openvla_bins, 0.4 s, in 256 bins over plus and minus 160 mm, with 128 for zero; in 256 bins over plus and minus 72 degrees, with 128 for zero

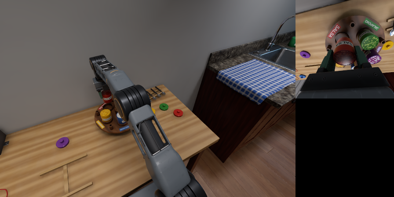R -237 -28 782, 0 75 66, 89 -30 35, 54. Base. Camera 660, 0 -75 -66

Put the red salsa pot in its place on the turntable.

123 144 134 128 127 127 122 128 128 128
